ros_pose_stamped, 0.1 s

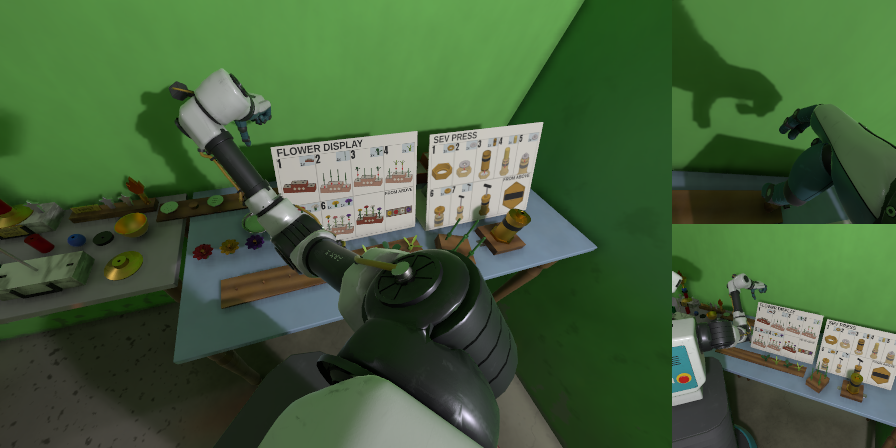R 600 -485 267, 23 -21 -95, 44 -85 30, 69, tips 15 5 124, 24 89 126, 6 89 125, -10 40 66, -21 39 59. Base. Head -56 47. Camera 77 -86 622, 32 -55 -77, -83 -56 5
pose: {position: {x: 0.5997, y: -0.4853, z: 0.2666}, orientation: {x: 0.957, y: 0.241, z: 0.088, w: 0.133}}
gripper: {position: 0.0691}
thumb: {thumb_x: 0.0149, thumb_y: 0.0049, thumb_z: 0.1241}
index: {index_x: 0.0238, index_y: 0.0890, index_z: 0.1255}
middle: {middle_x: 0.0063, middle_y: 0.0889, middle_z: 0.1254}
ring: {ring_x: -0.0095, ring_y: 0.0404, ring_z: 0.0659}
little: {little_x: -0.0211, little_y: 0.0390, little_z: 0.0594}
base: {forward: 0.0000, left: 0.0000, turn_left: 0.000}
head: {pan: -0.979, tilt: 0.821}

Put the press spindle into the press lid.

pose: {position: {x: 0.5917, y: -0.5056, z: 0.2097}, orientation: {x: 0.960, y: 0.240, z: -0.044, w: 0.137}}
thumb: {thumb_x: 0.0151, thumb_y: 0.0051, thumb_z: 0.1241}
index: {index_x: 0.0239, index_y: 0.0894, index_z: 0.1254}
ring: {ring_x: -0.0095, ring_y: 0.0404, ring_z: 0.0660}
little: {little_x: -0.0209, little_y: 0.0388, little_z: 0.0600}
base: {forward: 0.0000, left: 0.0000, turn_left: 0.001}
